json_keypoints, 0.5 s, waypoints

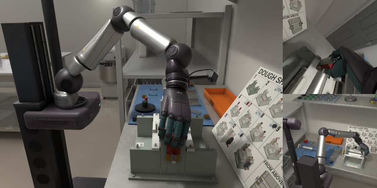R 493 -340 124, -17 -1 -98, 9 -100 0, 23, tips 15 27 124, 21 66 125, 4 64 125, -12 62 122, -28 60 110. Base. Camera 450 -843 439, -9 94 -34, 100 8 -2
{"arm": {"points": [514.2, -338.3, 242.2, 491.5, -318.2, 124.1, 495.3, -361.2, 124.0], "thumb": [14.9, 26.7, 124.3], "index": [20.7, 65.5, 125.5], "middle": [3.9, 64.3, 125.4], "ring": [-12.3, 62.5, 122.3], "little": [-27.7, 60.5, 109.7]}, "base": [0.0, 0.0, 0.000]}

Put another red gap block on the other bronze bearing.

{"arm": {"points": [514.1, -337.8, 242.7, 491.0, -311.6, 124.6, 495.8, -367.0, 124.4], "thumb": [14.8, 21.9, 124.2], "index": [20.7, 72.5, 125.5], "middle": [3.9, 72.3, 125.4], "ring": [-12.3, 73.0, 122.1], "little": [-27.4, 74.5, 108.7]}, "base": [-0.1, -0.1, 0.000]}
